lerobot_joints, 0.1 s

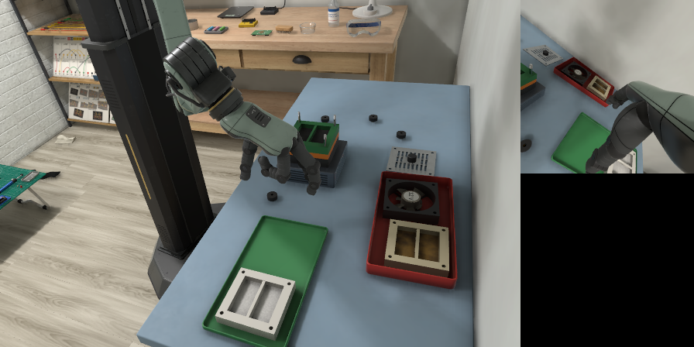R joints 44 25 101 29 -99 -41, 561 -317 168, 1 -1 -100, 99 14 1, 115, tips 19 -13 147, 31 124 150, 9 126 150, -13 48 80. Torso joints 684. Camera 876 -818 623, -46 66 -60, 86 50 -12
{"j1.pos": 44.4, "j2.pos": 24.7, "j3.pos": 101.5, "j4.pos": 29.2, "j5.pos": -99.4, "j6.pos": -40.9, "grip.pos": 100, "thumb_x.pos": 19.3, "thumb_y.pos": -12.9, "thumb_z.pos": 147.3, "index_x.pos": 30.8, "index_y.pos": 124.3, "index_z.pos": 149.5, "middle_x.pos": 8.5, "middle_y.pos": 125.6, "middle_z.pos": 149.9, "ring_x.pos": -13.3, "ring_y.pos": 48.1, "ring_z.pos": 79.9, "t1.pos": 684.2}

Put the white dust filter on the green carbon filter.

{"j1.pos": 47.6, "j2.pos": 29.1, "j3.pos": 90.9, "j4.pos": 30.0, "j5.pos": -94.9, "j6.pos": -46.5, "grip.pos": 100, "thumb_x.pos": 19.5, "thumb_y.pos": -12.5, "thumb_z.pos": 147.2, "index_x.pos": 31.1, "index_y.pos": 125.4, "index_z.pos": 148.6, "middle_x.pos": 8.5, "middle_y.pos": 125.1, "middle_z.pos": 149.9, "ring_x.pos": -13.3, "ring_y.pos": 48.0, "ring_z.pos": 79.3, "t1.pos": 684.2}
